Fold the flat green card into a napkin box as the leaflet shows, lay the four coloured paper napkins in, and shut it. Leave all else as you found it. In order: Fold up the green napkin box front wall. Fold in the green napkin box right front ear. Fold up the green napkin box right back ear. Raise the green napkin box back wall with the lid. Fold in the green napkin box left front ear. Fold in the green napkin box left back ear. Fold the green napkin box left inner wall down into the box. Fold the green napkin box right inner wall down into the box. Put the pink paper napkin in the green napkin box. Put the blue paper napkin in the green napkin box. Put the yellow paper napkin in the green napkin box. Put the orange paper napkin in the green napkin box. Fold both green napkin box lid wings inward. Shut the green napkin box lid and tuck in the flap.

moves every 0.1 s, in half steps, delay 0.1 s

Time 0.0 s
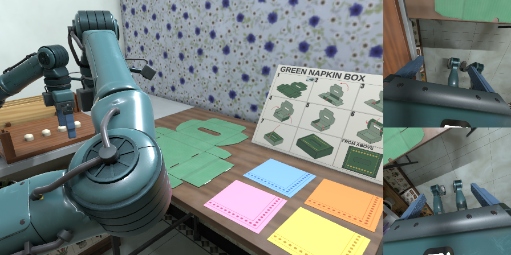C521 R458557369500600500559500419110e481536306 L404578440499600500558500418110e338555455

hold
R500494500 L500496500
R500482500e500482500 L500482500e500482500
R500466500e500464500 L500464500e500464500
R500452500e500454500 L500452500e500454500
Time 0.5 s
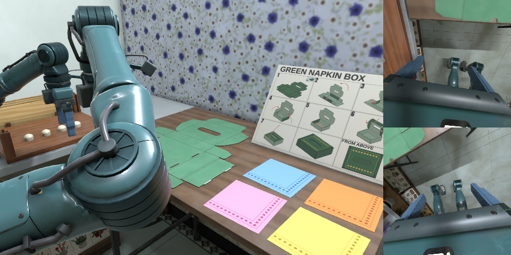C521 R458555369500600500559500419110e481535306 L404576440499600500558500418110e338553455

R500446500e498450501 L500446500e503454501
R500450500e498454501 L500450500e503456501
R500460500e500460500 L500460500e500460500
R500462500e500462500 L500462500e500460500
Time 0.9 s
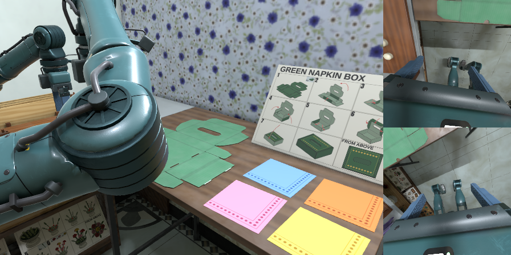C521 R458543369500600500559500419110e481524306 L404564440499600500558500418110e339543455

R500464500e500462500 L500464500e500462500
R500472500e502468499 L500472500e496466500
Re504482498 Le496478500
hold
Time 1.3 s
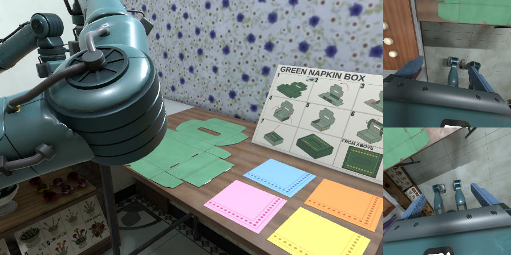C521 R458537369500600500559500419110e481517306 L404557440499600500558500418110e338535455

hold
hold
hold
hold
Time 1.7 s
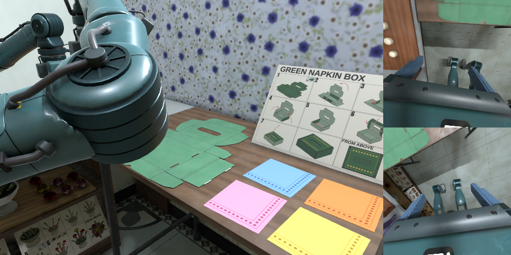C521 R458537369500600500559500419110e481516306 L404558440499600500558500418110e338534455

R496500502
R490502503502500504500
R484504504504500507500e500496496
R477508508504502512500e501496493
R469508510506502515500e501500497
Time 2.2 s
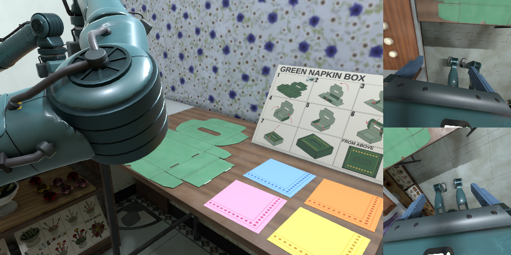C521 R456538370497600502559503419110e481516306 L404558440499600500558500418110e338535455

R459510513506504519500e502500495
R450512513506506524500e501496493
R443510513505506527500e501496493
R436508512505508531500e502498492
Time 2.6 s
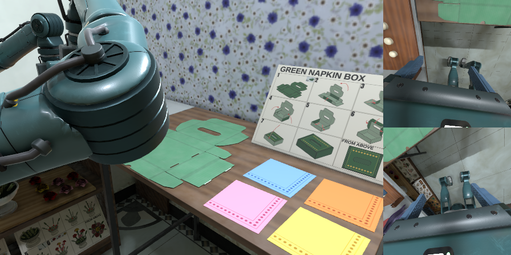C521 R448540373484598506555514418110e481515305 L404558440499600500558500418110e338535455

R428506514506512536500e503498489
R421502513504516541500e502498487
R418494513502520546500e502498487
R416486513498524551500e502498487
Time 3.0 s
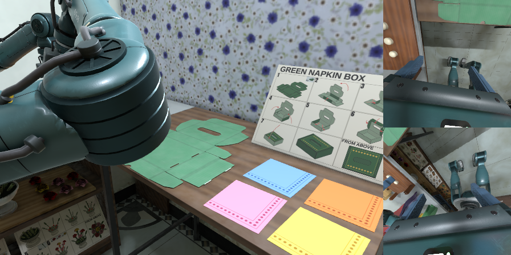C521 R435541375464593511545528415110e482515303 L404558440499600500558500418110e338535455

R417480515495528553500e503496485
R423474517490532558500e502494483
R430466522486538562500e502496483
R442462527481542562500e504500482
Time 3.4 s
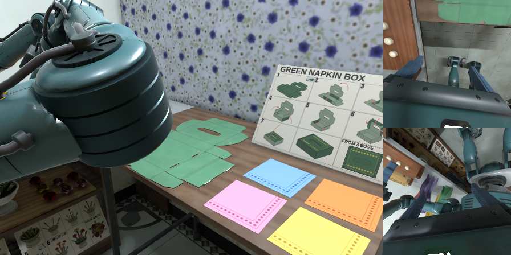C521 R415537378431570519511536407110e482514300 L404558440499600500558500418110e338535455

R455460534476548565500e503502485
R470460541472554565500e503498480
R490462549468558567500e503500480
R507462555463560570500e502498483
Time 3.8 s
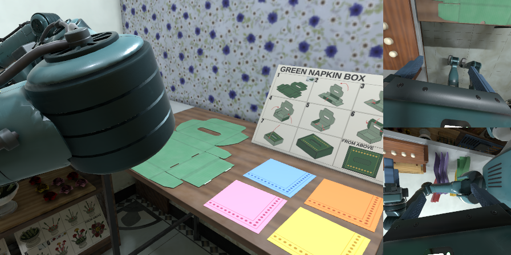C521 R405529385416538538465514407110e483513297 L404558440499600500558500418110e338535455

R527462558459562572500e502498483
R541462560458564573500e501500486
R554466557455564577500e502504487
R563478550453564578500
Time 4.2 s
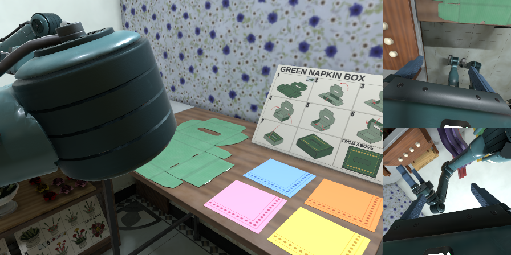C521 R410521398427511568434460436110e483513293 L404558440499600500558500418110e338535455

R571496539451562577500
R576516527448562576500e503504489
R573538513446560572500e502506492
R567560498442558570500e502506492
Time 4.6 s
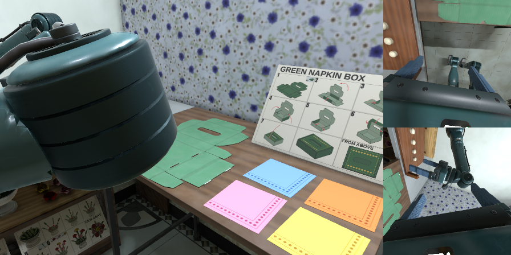C521 R425520407460509591455412489110e483513291 L404557440499600500558500418110e338535455

R559576479443556563500e501502493
R548584463442556556500e501500493
R537590446439554551500e500500496
R526590434440550544500e500498496
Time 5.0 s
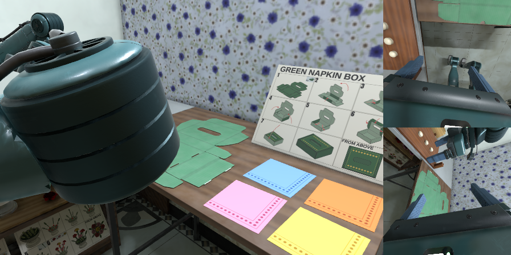C521 R437535403490537592507408538110e484514289 L404558440499600500558500418110e338535455

R516586421440546537500e502500495
R509578411444544530500e502502495
R503570405445540525500e500500496
R499558405448536521500e500500496
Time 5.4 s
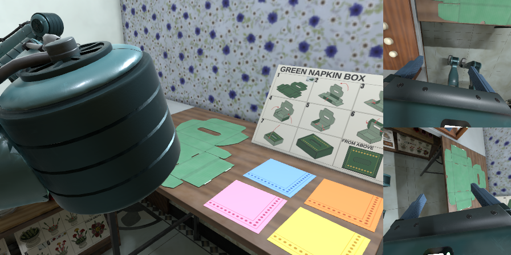C521 R441553386503572569548439562110e484514288 L404558440499600500558500418110e338535455

R494548405450532516500e501500497
R492538409454528511500e500500500
R492528413457522509500e499498498
R494518421463520507500e499498498
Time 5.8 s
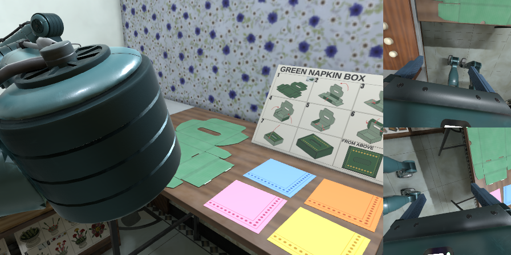C521 R440564366505593537570470564110e484515286 L404558440499600500558500418110e338535455

R495512432468516504500
R494508442471512502500
R496506454478510501500e501502502
R498502467484506500500e501506502
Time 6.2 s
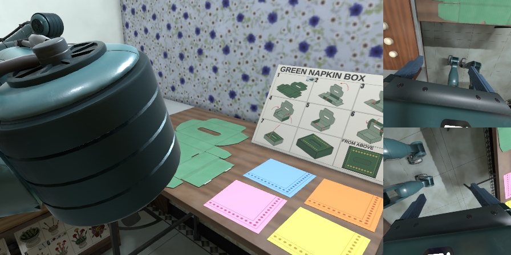C521 R439567351505599513579488560110e484514285 L404558440499600500558500418110e338534455

R499502478488504499500
R501500488494502501500
R500500496
hold
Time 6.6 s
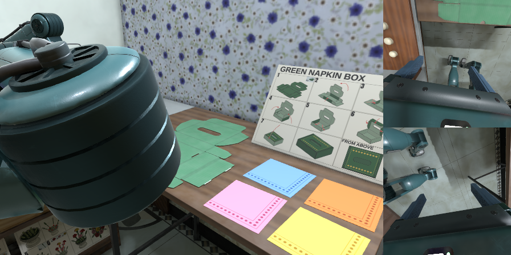C521 R439568345505600504581493558110e484515285 L404558440499600500558500418110e338535455

hold
L515506481e510490501
Re500498500 L530514459e523476501
L543518440e538470500
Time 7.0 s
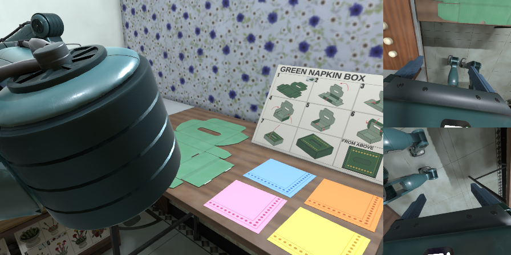C521 R439568345505600504581494558110e484515285 L405558439500600500558500419110e339534455

L548522433e545466499
L550522429e556466495
L550522429e564482493
L550524429499500498500e573498488
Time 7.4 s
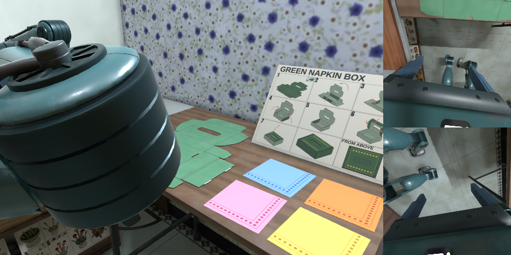C521 R439568345505600504581494558110e484514285 L415563425499600500558501419110e349527455

L549524430e574504485
L541518441e560504485
L531514456e545502487
L517508477e525500491
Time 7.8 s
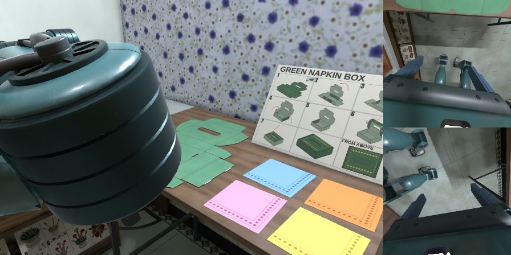C521 R439568345505600504581494558110e484514285 L425567411500600500558500419110e364527452

L507502492
hold
hold
hold
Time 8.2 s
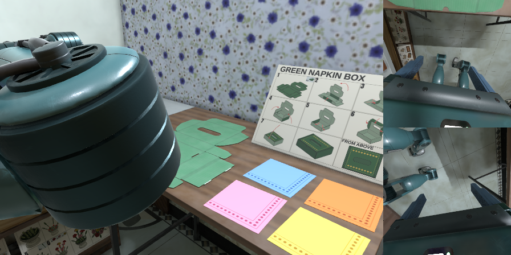C521 R439568345505600504581494558110e484515285 L427568408500600500558500419110e367527451

B506501502
B517504507
B530507512
B541509516
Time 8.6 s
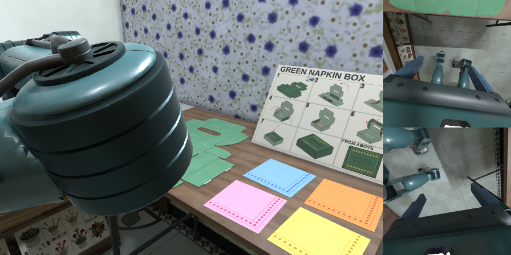C521 R441568349505600504580494559110e486515288 L429568412500600500559500419110e368527453

B550511519
B557513522
B561515524
B563515525
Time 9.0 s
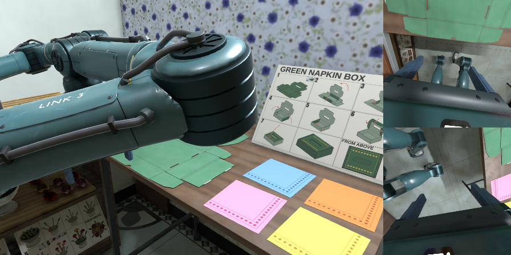C521 R455568371504600504577494564110e502515311 L439568433500600500564500423110e375527469

B562515525
B560514524
B555513522
B548511519
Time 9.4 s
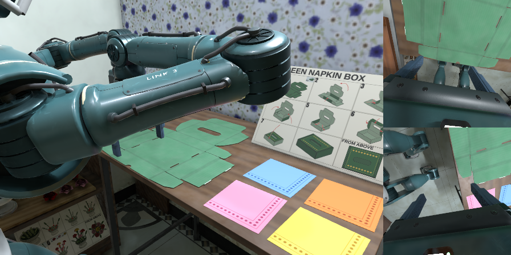C521 R467568395504600504573494569110e520515342 L447568456500600500569500427110e382527490

B537509515
L499498498 B526506511
B515503506
hold
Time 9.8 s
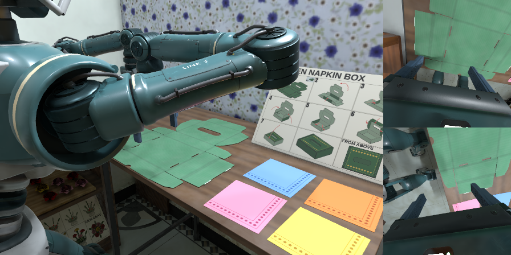C521 R475568414504600504569494572110e531515363 L453568474500600499572500431110e385527504

hold
hold
hold
hold
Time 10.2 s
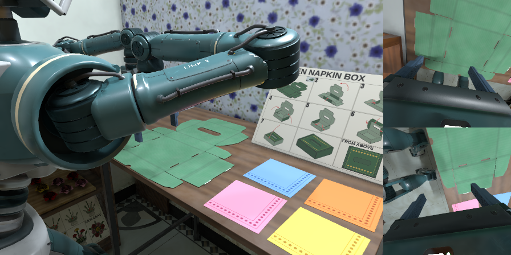C521 R475568414504600505569494572110e531515364 L453568474500600500572500431110e386527505

hold
hold
L515530499
L531560495501500502500
L542584493502502504500
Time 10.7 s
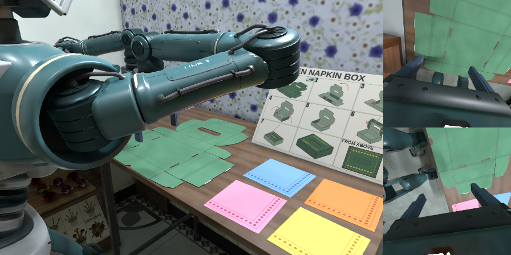C521 R476568414504600505569494572110e531515364 L454570474500600500572500431110e387528505

L548594492504502503500
L546600493
R499504503 L538594495503502501500
R493520517 L521582498e522534490
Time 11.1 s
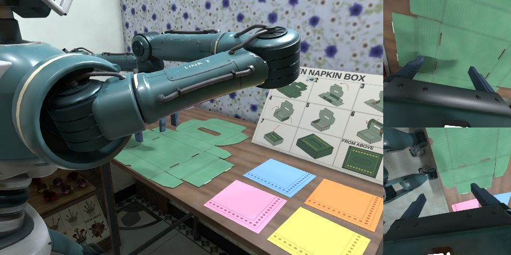C521 R476568414504600505569494572110e531515364 L463590472498600501572503430110e396537503

R489540533 L508566498502500499500e511522494
R485558549 L502550499e501520497
R483568557498500501500 L501538502
R482572560 L507526510
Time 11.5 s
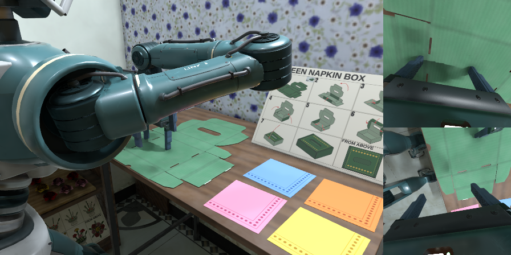C521 R474574419504600504569494572110e530518372 L466604472497600503571504430110e399543501

R483574561 L515524519
R486574553 L521524525
R487574543 L521522525
R491564530 L513522520
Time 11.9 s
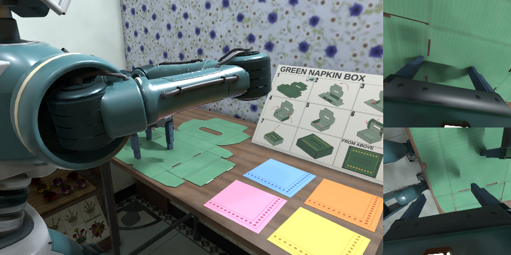C521 R470591433504600503569495572110e526527385 L469605474499600500570500429110e399544501

R496552518
R500542509e496516509
R502534504
R501518502
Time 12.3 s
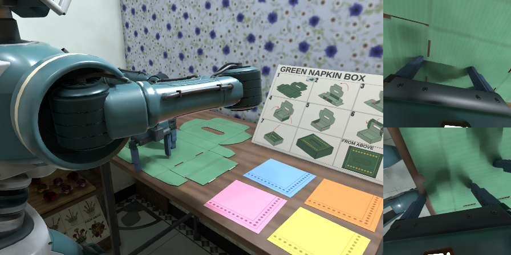C521 R468602437504600503569495572110e524533390 L470605475499600500570500429110e401544501

hold
hold
hold
R507510505 L499526510
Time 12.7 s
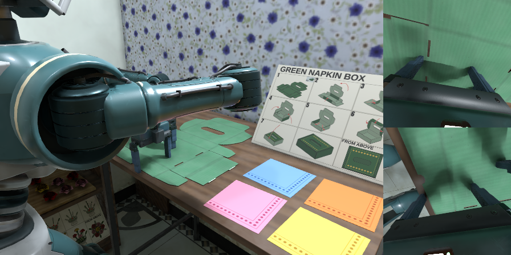C521 R468603437502600502569497572109e524534389 L470605475500600500570500429110e401544501

R513504507504502495500 L498530508505498504500
R517502511506502494500 L496532505505500504500
R522502515507502492500 L493534504506502506500
R519502515
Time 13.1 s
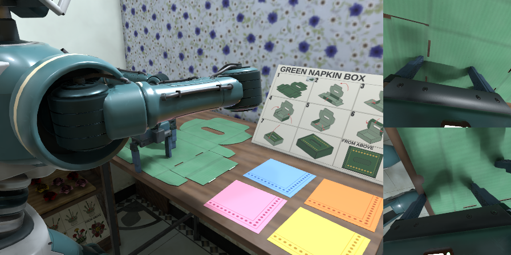C521 R469603438502600503569496572110e524534389 L470605475500600501570500429110e400544501

R513500511
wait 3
R512500509
R512498509
R512496509
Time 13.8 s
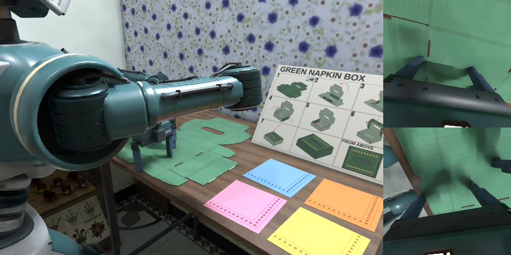C521 R469603438504600504569495572110e524533389 L470605475500600501570500429110e400544501

R512494509
R512492509
R512490509
R512490509
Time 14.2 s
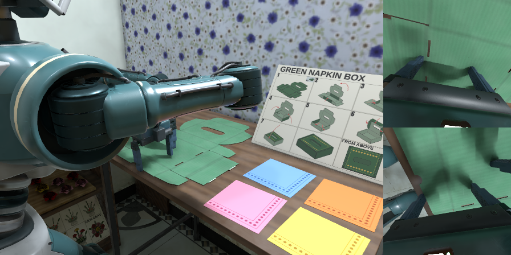C521 R469602438504600504569494572110e524533389 L471605475500600501570500429110e400544501

R512492509
R512492509
R510492510
R510490510
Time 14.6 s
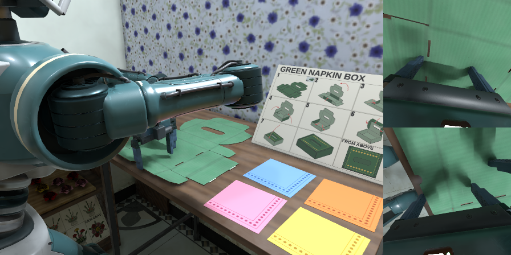C521 R470600438504600504569494572110e524532389 L471605475501600501570500429110e400544501

R510490510
R511490512
R513492511
R513490511
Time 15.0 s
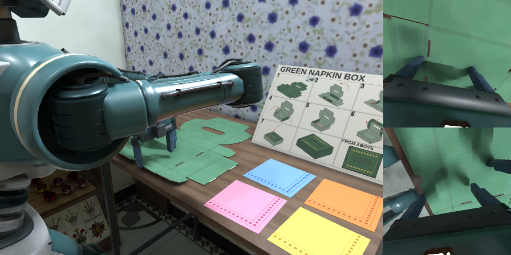C521 R470599438504600504569494572110e524531389 L471605475501600501570500429110e400544501

R513490511
R511490512
R511490512
R511492512
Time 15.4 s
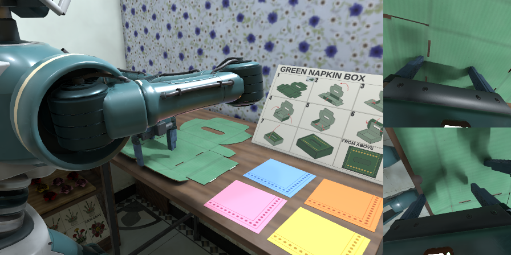C521 R470598439504600504569494572110e524531389 L471605475501600501570500429110e400544501

R508496507
hold
hold
hold
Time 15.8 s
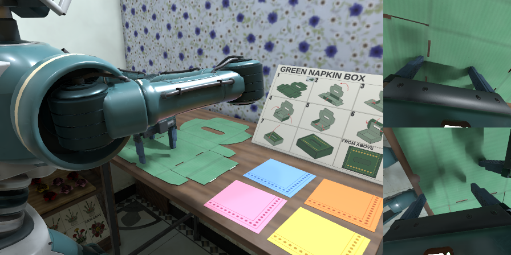C521 R472596440506600505570492571110e524530388 L471605475500600501570500429110e400544501

hold
hold
hold
R502504504
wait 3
R491508491497500504500
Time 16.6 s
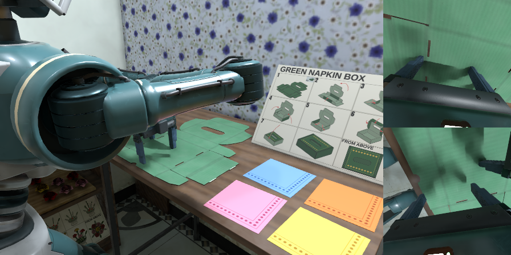C521 R472597440506600505570492571110e524530389 L471605475500600501570500429110e400544501

R482516480496500505500
R484524484
R492526493
R499524498
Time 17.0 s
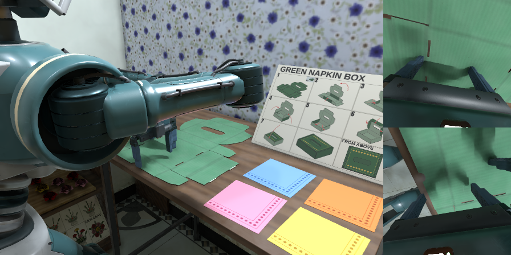C521 R469599437504600504570495571110e524532389 L471605475500600501570500429110e400544501

R503520501
R504514503
R503508505
R507508508
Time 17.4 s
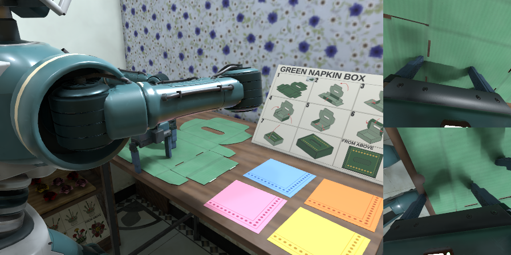C521 R469603437504600504570495572110e524534389 L471605475500600501570500429110e400544501

R511508512502500499500
R516506516504500495500
R518506517
R515504515
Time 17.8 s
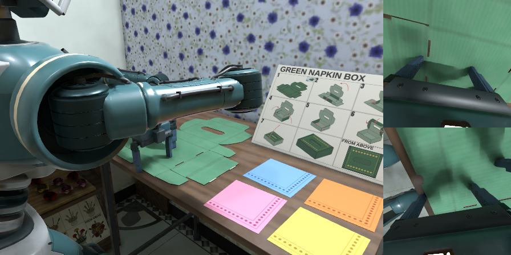C521 R469603438503600503569496572110e524534389 L471605475501600501570500429110e400544501

R513502511504502495500
R510498510
R510496510
R510494510
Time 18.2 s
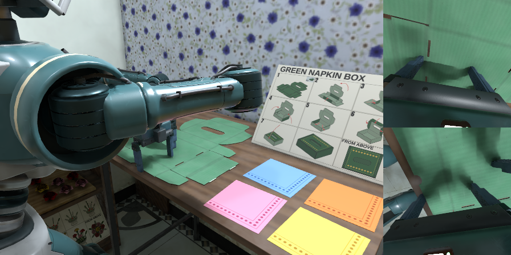C521 R470603438503600504569495572110e524534389 L471605475501600501570500429110e400544501

R510494510
R510494510
R510494510
R510494510
